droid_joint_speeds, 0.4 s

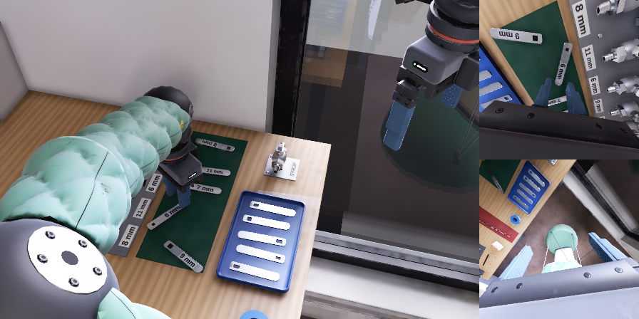R joints 138 39 -104 120 -50 89 -105, 537 -83 347, 0 0 -100, 0 -100 0, 110. L joints 125 21 -140 92 -53 59 138, 848 115 42, 0 0 -100, 100 4 0, 29. Torso joints 523. Camera 344 389 767, 51 -43 -74, -64 -76 0

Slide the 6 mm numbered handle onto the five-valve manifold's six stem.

[0.00, 0.00, 0.00, 0.00, 0.00, 0.00, 0.00, 0.00, -0.15, 0.08, 0.15, 0.00, -0.21, 0.05, 0.11, 0.74, 0.003]
